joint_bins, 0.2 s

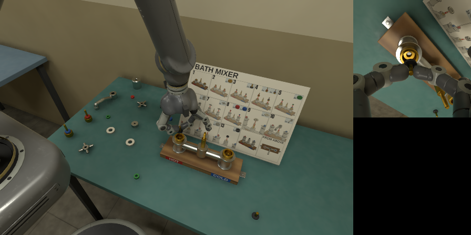R joints 19 36 1 122 -13 21 23, 496 -149 137, 5 -5 -100, 78 -63 7, 4, tips 0 -16 157, 30 94 176, 0 11 159, -30 95 176. Torso joints 907. Camera 72 -367 661, 62 34 -70, 49 -87 1

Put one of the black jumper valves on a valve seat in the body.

126 130 127 127 128 126 130 0 128 128 128 128 128 128 128 128 128 128 128 128 128
